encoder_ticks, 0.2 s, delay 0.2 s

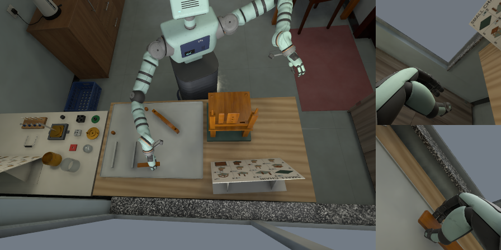R joints 54 55 -27 57 64 -66 38, 665 -480 848, 2 -6 -100, 96 -26 3, 21, tips 13 19 104, 17 53 105, 4 53 105. L joints 68 111 -57 123 62 -60 84, 520 439 1083, 39 24 -89, -89 -15 -43, 23, tips 13 -22 105, 17 -57 105, 4 -57 105. Torso joints 214. Base. Camera 979 -224 2007, -39 1 -92, 32 94 -12
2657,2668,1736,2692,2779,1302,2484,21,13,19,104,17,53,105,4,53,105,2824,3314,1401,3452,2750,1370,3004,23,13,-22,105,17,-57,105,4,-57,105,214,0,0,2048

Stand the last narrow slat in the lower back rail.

2604,2701,1681,3052,2613,1130,2684,7,14,33,101,17,45,103,4,49,104,2824,3313,1401,3451,2750,1369,3004,23,13,-22,105,17,-57,105,4,-57,105,214,0,0,2048
